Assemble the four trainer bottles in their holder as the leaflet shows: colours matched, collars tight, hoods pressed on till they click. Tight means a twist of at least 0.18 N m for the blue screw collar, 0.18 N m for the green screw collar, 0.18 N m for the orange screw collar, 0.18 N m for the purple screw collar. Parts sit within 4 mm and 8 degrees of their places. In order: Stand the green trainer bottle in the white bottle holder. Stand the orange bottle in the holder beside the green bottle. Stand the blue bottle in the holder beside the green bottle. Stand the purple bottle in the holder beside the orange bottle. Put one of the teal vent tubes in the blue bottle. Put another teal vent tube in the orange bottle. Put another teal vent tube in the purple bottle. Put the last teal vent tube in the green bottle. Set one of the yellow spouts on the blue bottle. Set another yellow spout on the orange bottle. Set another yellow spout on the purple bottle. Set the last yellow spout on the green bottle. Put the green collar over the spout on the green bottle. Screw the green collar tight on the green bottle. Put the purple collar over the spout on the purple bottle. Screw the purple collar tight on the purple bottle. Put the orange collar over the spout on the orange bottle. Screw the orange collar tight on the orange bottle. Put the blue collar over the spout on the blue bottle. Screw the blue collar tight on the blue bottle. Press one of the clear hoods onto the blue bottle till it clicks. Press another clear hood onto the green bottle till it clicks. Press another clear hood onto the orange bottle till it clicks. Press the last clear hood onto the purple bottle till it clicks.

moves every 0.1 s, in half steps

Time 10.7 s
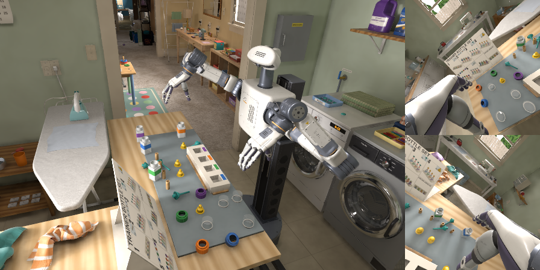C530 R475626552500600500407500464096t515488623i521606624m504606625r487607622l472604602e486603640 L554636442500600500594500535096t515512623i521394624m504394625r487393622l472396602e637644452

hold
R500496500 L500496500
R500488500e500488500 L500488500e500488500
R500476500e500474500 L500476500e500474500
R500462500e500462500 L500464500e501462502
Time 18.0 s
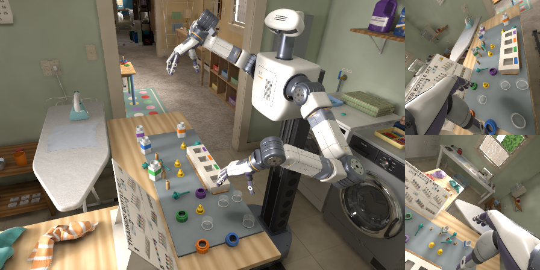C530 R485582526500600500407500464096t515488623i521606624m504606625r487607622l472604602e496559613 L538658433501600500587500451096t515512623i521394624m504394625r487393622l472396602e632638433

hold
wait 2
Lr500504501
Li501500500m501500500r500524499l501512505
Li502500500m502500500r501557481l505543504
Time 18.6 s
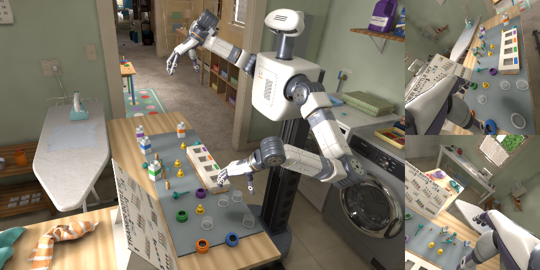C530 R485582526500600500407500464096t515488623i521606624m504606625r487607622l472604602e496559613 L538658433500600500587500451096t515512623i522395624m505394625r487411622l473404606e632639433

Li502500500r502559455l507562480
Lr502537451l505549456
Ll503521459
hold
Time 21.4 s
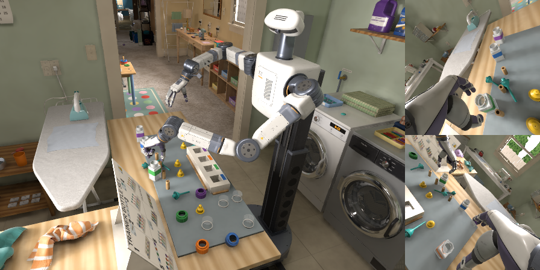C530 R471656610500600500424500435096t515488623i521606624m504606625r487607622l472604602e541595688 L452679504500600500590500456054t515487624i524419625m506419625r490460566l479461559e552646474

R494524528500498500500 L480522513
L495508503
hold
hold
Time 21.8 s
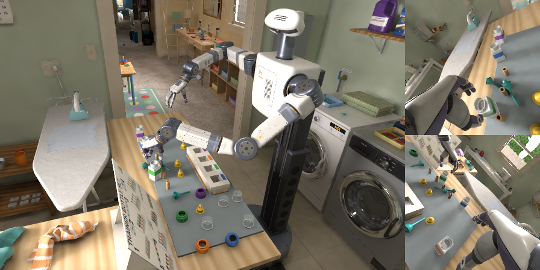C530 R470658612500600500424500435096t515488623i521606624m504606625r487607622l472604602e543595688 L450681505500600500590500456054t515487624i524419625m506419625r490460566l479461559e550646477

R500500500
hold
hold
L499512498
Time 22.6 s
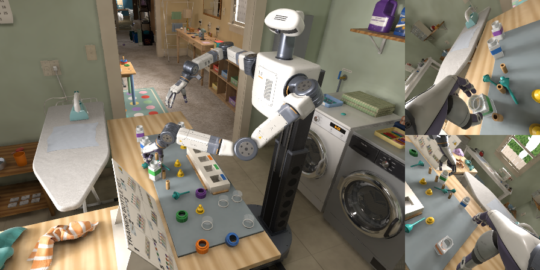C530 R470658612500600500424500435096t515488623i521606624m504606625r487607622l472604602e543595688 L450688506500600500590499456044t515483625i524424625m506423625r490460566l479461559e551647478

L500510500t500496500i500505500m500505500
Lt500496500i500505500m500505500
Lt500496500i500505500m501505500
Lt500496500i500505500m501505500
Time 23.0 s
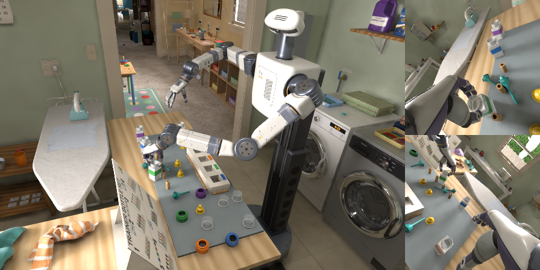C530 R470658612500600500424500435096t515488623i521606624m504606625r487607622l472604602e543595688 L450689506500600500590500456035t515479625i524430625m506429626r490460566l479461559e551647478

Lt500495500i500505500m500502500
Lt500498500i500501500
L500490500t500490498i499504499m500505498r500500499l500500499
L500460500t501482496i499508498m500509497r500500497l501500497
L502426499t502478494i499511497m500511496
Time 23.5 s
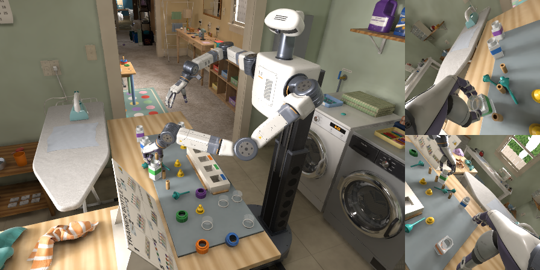C530 R470658612500600500424500435096t515488623i521606624m504606625r487607622l472604602e543595688 L450686506500600500590500456032t515477625i524431626m507430625r490460564l479461558e551647478

L513402502500504500500r500500497l501499497
L535408507500508500500t502478494i498512497m499513496r500500497l501499498
L569440511500518500500l500500498
L600480513500524500500r500500497l500500498e555530449
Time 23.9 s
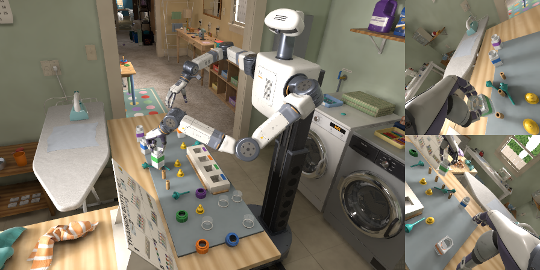C530 R470658612500600500424500435096t515488623i521606624m504606625r487607622l472604602e543595688 L457669507499600499587500451030t515477624i524432625m506431625r490460561l479460555e552646472

L617502516501530497500e569536446
L620508518501530497500r500499497l500499498e570536452
L619510521501530497500
L619510521501530497500
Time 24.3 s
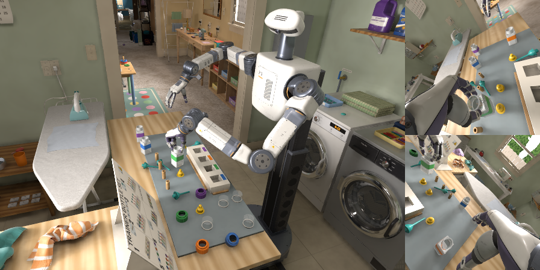C530 R470658612500600500424500435096t515488623i521606624m504606625r487607622l472604602e543595688 L481670510499600499576500435030t515477625i524432625m506431625r491459558l479460552e566653463

L618510519502532499500m500511496r499499498l500499499
L618510519502532499500
L617510518501530497500
L613514518501528497500r500498499l500499499
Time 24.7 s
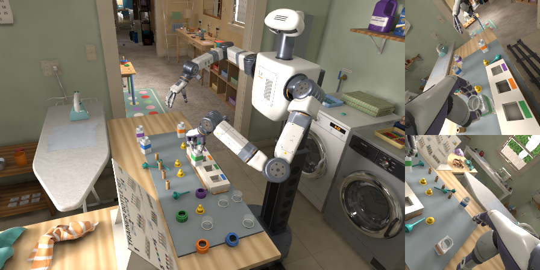C530 R470658612500600500424500435096t515488623i521606624m504606625r487607622l472604602e543595688 L504671514499600499560500420030t515477625i524432625m506431625r490458556l478459551e580657456

L586526514501522497500
L557532509501516497500
L525522505
L508510503
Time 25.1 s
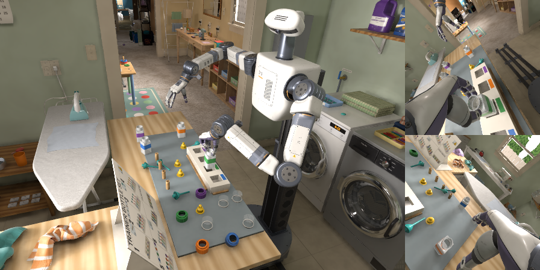C530 R470658612500600500424500435096t515488623i521606624m504606625r487607622l472604602e543595688 L517676516500600500551500414030t515477625i524432625m506431625r490457556l478458551e590659453

hold
hold
hold
L498502501498500501500
L497504504
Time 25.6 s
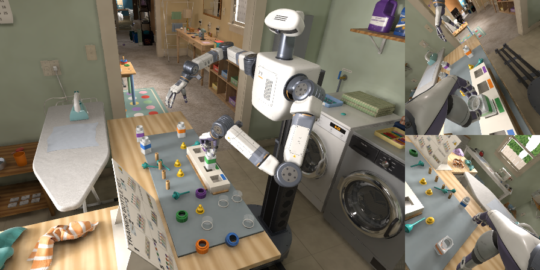C530 R470658612500600500424500435096t515488623i521606624m504606625r487607622l472604602e543595688 L517677516500600499551499414030t515477625i524432625m506431625r490457556l478458551e590659453

L497508504498500501500
L499512503
L500516500
L500520500
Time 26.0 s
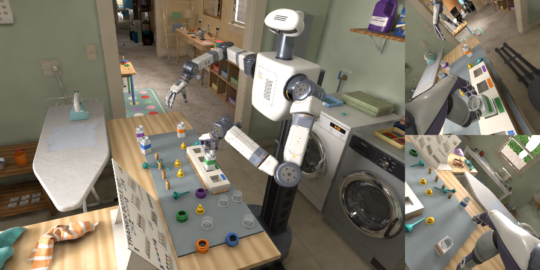C530 R470658612500600500424500435096t515488623i521606624m504606625r487607622l472604602e543595688 L517679516500600499551499414030t515477625i524432625m506431625r490457556l478458551e590660453

L500524500
L500528500
L500530500
L500528500t501478494
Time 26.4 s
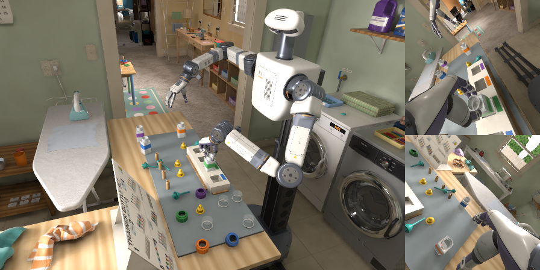C530 R470658612500600500424500435096t515488623i521606624m504606625r487607622l472604602e543595688 L517684516500600499551499414030t515477625i524432625m506431625r490457556l478458551e592661454

L500516500
L500506500
hold
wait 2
Ri501500500r500492501l500499501
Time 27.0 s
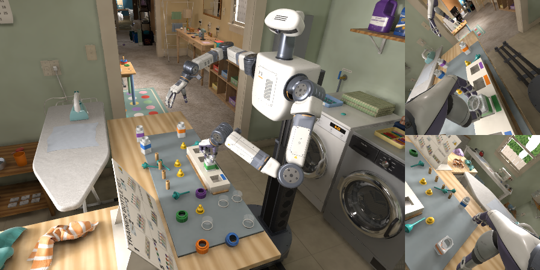C530 R470658612500600500424500435096t515488623i521606624m504606625r487607622l472604602e543595688 L517686516500600499551499414030t515477625i524432625m506431625r490457556l478458551e593662454

Ri502500500m501500500r500462496l502480507
Ri502500500m502500500r502437471l505448498
Rm502500500r502448450l507438471
Rr502475452l505460452
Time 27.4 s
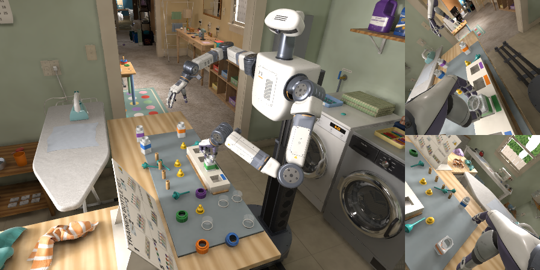C530 R470658612500600500424500435096t515488623i523606624m506606625r489544593l477551599e543595688 L517686516500600499551499414030t515477625i524432625m506431625r490457556l478458551e593662454

Rr501496474l502487464
Rl500501483
hold
R501504497500494500500t500511501i500485501m500488500r500500499l500501497 Lt500489498i499506499m500506499
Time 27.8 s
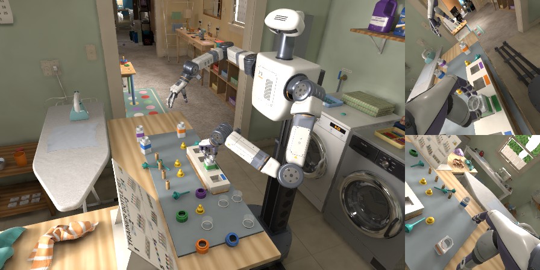C530 R470658612500600500424500435096t515488623i523606624m506606625r490540567l478539561e543595688 L517686516500600499551499414030t515477625i524432625m506431625r490457556l478458551e593662454

R504508495500482500500t500512501 L500500500t499500500i500501500m500501500
R508528494500470500500t500514501i501488500m500488500 Lt500502500i500498500m500498500
R511554492500460500500t500512500i501489500m500488500 L499500498t500504500i500496500m500496500
R513576491500452500500t500512500i500495500m500488500 L500484496t500509500i500489500m500490500r500501502l500501501
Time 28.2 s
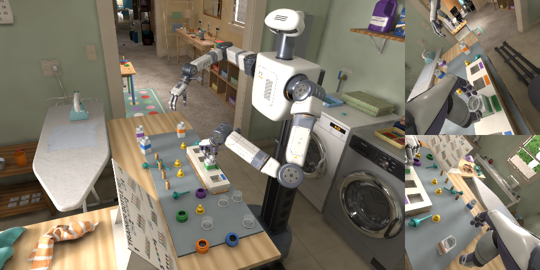C530 R472663611500600500437500422070t515504625i524588625m506591625r490540567l478539560e541595688 L517686516500600499551499414036t515480625i524430626m506429626r490457556l478458551e593661454

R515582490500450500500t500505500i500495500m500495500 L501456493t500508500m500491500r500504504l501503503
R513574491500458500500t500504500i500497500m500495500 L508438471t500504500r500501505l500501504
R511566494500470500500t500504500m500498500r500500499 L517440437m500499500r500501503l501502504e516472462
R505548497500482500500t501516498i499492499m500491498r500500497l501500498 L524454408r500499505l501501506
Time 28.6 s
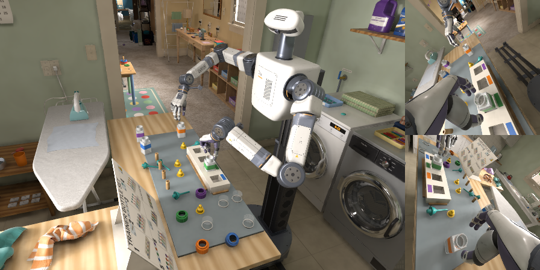C530 R474678609500600500462500407056t515511624i524582626m506582625r490540566l478539560e535598685 L518676510500600498551499414051t515486625i524420626m506420626r490459560l478460555e593658449

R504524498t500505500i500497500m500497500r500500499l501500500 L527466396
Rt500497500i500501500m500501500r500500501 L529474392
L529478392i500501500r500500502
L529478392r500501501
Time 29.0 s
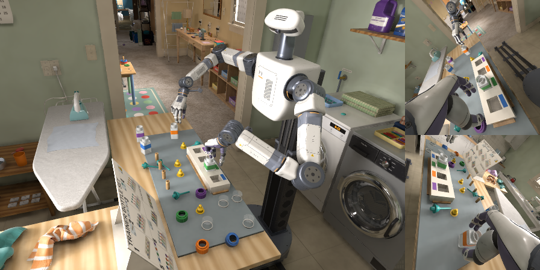C530 R475681609500600500465500406051t515514624i524580625m506581625r490540566l479539560e534599684 L524670489499600499551499414051t515486625i524420626m506421626r490459565l479461559e604649439

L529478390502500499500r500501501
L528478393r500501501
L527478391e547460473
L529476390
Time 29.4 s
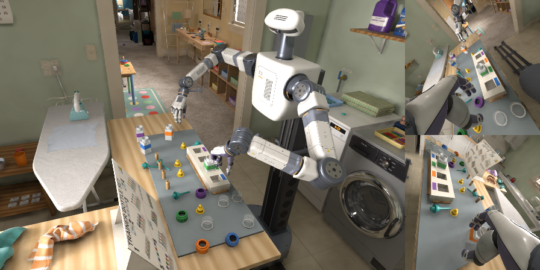C530 R475681609500600500465500406053t515513624i524581625m506581625r490540566l479539560e534599684 L529665467499600500551500414050t515486625i524421626m506421626r490460566l479461559e616640431

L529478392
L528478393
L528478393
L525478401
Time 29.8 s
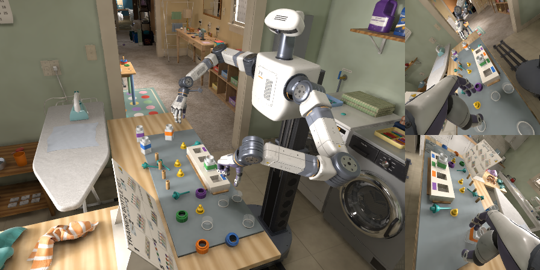C530 R475681609500600500465500406053t515513624i524581625m506581625r490540566l479539560e534599684 L535661445499600500551500414050t515486625i524421626m506421626r490460566l479461559e623632427

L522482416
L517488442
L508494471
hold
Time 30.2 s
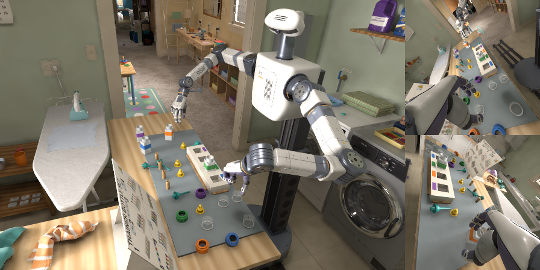C530 R475681609500600500465500406053t515513624i524581625m506581625r490540566l479539560e534599684 L539658432499600500551500414050t515486625i524421626m506421626r490460566l479461559e625628426

hold
hold
R484488490500498500500
R462478479500496500500e470500486
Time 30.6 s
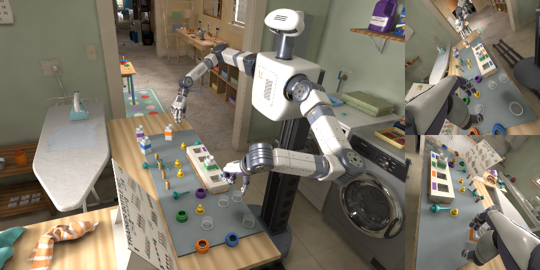C530 R474681609500600500466500406053t515513624i524581625m506581625r490540566l479539560e533599684 L538658432500600500551500414050t515486625i524421626m506421626r490460566l479461559e624628426

R435482466500494500500e448506469
R421494460500494500500e434512456
R431512464500494500500e442514458
R450522474
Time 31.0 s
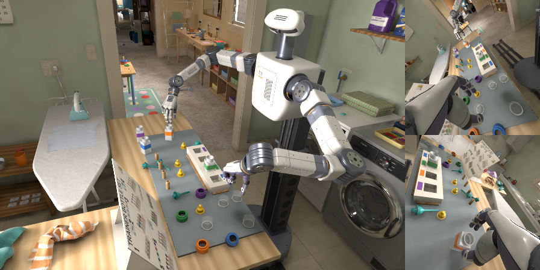C530 R460679602501600500469500405053t515513624i524581625m506581625r490540566l479539560e521601676 L538658432500600500551500414050t515486625i524421626m506421626r490460566l479461559e624628426

R478518489
R494506497
R501500502
hold
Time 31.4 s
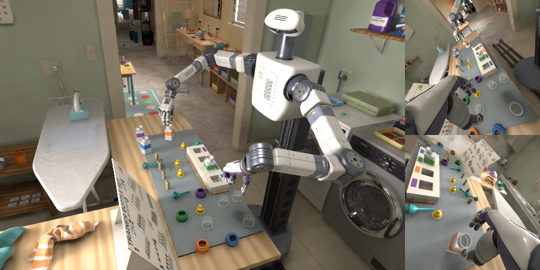C530 R457681600500600500470500405053t515513624i524581625m506581625r490540566l479539560e519603674 L539658432500600500551500414050t515486625i524421626m506421626r490460566l479461559e624628426

hold
hold
R501518502
R502534504t500505500i500495500m500495500
